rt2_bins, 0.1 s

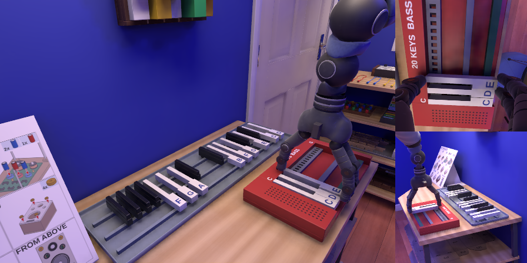R 632 -200 60, 1 3 -100, -100 -4 -1, 139, tips 0 -81 177, 15 80 179, -15 81 179. Base. Camera 442 356 438, 66 -61 -43, -69 -72 -3

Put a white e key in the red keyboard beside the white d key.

0 128 128 128 128 128 128 45 128 125 127 128 131 127 128 130 128 128 128 128
